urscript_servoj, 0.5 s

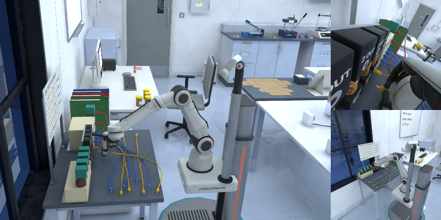R joints -11 21 101 -72 76 109, 667 -59 37, 24 -10 -97, 0 -99 10, 0, tips 24 53 154, 26 80 157, 9 65 87, -14 62 78, -32 60 71. Torso joints 347. Base. Camera 560 1735 1109, -14 -91 -40, -99 13 4
servoj([-0.1837, 0.3639, 1.7603, -1.2611, 1.3257, 1.9007])
rq_move(255)
set_thumb([0.024, 0.053, 0.154])
set_index([0.026, 0.080, 0.157])
set_middle([0.009, 0.065, 0.087])
set_ring([-0.014, 0.062, 0.078])
set_little([-0.032, 0.060, 0.071])
set_torso([0.347])
set_base([0.000, 0.000, 0.0000])

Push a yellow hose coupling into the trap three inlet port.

servoj([-0.1818, 0.3627, 1.7622, -1.2611, 1.3236, 1.9014])
set_thumb([0.026, 0.062, 0.150])
set_index([0.028, 0.070, 0.152])
set_middle([0.009, 0.064, 0.088])
set_ring([-0.014, 0.061, 0.079])
set_little([-0.031, 0.059, 0.072])
